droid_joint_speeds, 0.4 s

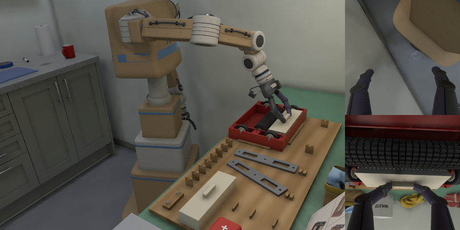R joints 92 24 -112 74 -61 -25 75, 577 -296 904, 50 -22 -84, 41 91 1, 43, tips 0 -30 145, 0 30 146. L joints -17 12 -16 39 -4 -14 60, 47 333 463, 9 0 -100, -76 -65 -6, 126, tips 0 75 146, 0 -74 147. Torso joints 528. Base. Camera 438 -1322 1409, -25 87 -43, 97 23 -9

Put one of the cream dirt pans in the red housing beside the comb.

[-0.05, -0.01, -0.01, -0.04, 0.05, -0.02, -0.02, 0.77, 0.000, -0.016, 0.007, 0.000, 0.021, 0.011, 0.00, 0.00, 0.00, 0.00, 0.00, 0.00, 0.00, 0.00, 0.000, 0.000, 0.000, 0.000, 0.000, 0.000, 0.000, 0.000, 0.000, 0.000]
